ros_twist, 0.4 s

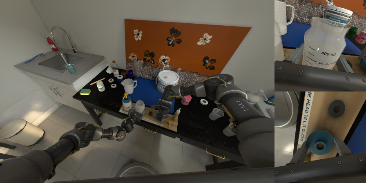R 506 -221 40, 0 1 -100, 100 10 0, 70. L 594 -58 59, 84 -53 -14, -53 -85 0, 79. Base. Head -3 46. Camera 131 -4 748, 69 -4 -72, -5 -100 0

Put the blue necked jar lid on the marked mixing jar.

right_twist: {linear: {x: 0.000, y: 0.000, z: 0.068}, angular: {x: 0.00, y: 0.00, z: 0.00}}
right_gripper: {position: 0.067}
left_twist: {linear: {x: 0.000, y: 0.000, z: 0.000}, angular: {x: 0.00, y: 0.00, z: 0.00}}
left_gripper: {position: 0.075}
cmd_vel: {linear: {x: 0.000, y: 0.000}, angular: {z: 0.000}}
head: {pan: 0.00, tilt: 0.00}
